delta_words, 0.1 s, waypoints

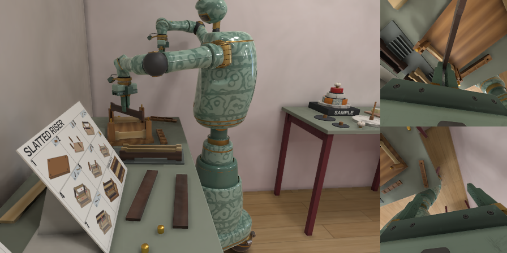R -179 114 1758, 0 100 1, 1 -1 100, 110. L -299 317 1223, 1 100 0, 66 0 75, 7. Base. Camera 485, 1 31 95, 100 -4 0

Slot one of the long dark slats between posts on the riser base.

R right 0 tipnear 1 ccw 1 L left 30 up 4 away 25 cw 10 tipleft 1 close 7 B500500500
